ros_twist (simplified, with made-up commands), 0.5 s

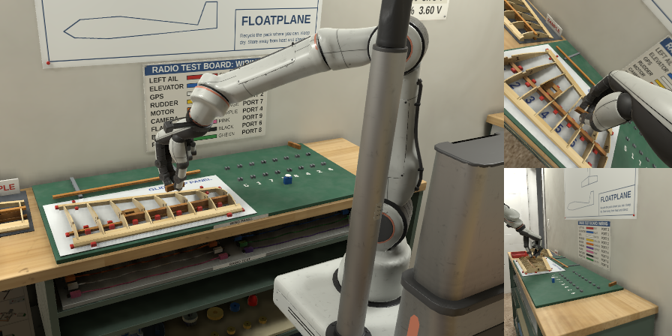R 496 305 100, 1 -1 -100, 97 25 0, 6, tips 21 52 177, 34 79 178, 9 79 178, -15 59 83, -31 58 76. Camera -654 720 669, 80 -45 -40, -47 -88 4

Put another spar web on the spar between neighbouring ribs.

twist: {linear: {x: -0.022, y: 0.229, z: -0.004}, angular: {x: -0.01, y: 0.01, z: -0.34}}
gripper: {position: 0.000}
thumb: {thumb_x: 0.000, thumb_y: 0.000, thumb_z: 0.000}
index: {index_x: 0.000, index_y: 0.000, index_z: 0.000}
middle: {middle_x: 0.000, middle_y: 0.000, middle_z: 0.000}
ring: {ring_x: 0.000, ring_y: 0.000, ring_z: 0.000}
little: {little_x: 0.000, little_y: 0.000, little_z: 0.000}
